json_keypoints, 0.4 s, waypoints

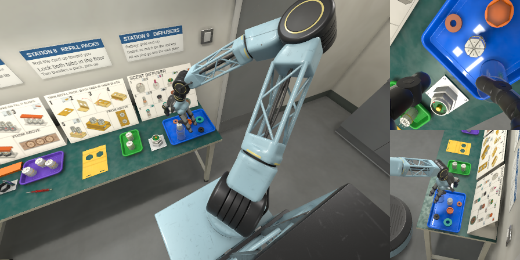R 633 -42 139, 23 17 -96, -79 -54 -28, 61, tips 0 -45 176, 30 124 157, 0 39 178, -30 125 157. Camera 6 167 845, 54 -30 -79, -49 -87 0
{"arm": {"points": [605.8, -61.8, 253.6, 665.2, -19.6, 150.0, 601.1, -63.6, 127.1], "thumb": [0.0, -45.5, 175.8], "index": [30.3, 124.3, 156.9], "middle": [0.0, 38.9, 178.0], "ring": [-30.3, 124.9, 156.6]}}

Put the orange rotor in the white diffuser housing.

{"arm": {"points": [604.7, -105.8, 253.4, 650.9, -45.4, 153.2, 628.4, -113.6, 130.2], "thumb": [0.0, -41.7, 175.8], "index": [30.3, 125.2, 156.9], "middle": [0.0, 35.5, 177.5], "ring": [-30.3, 124.9, 157.6]}}
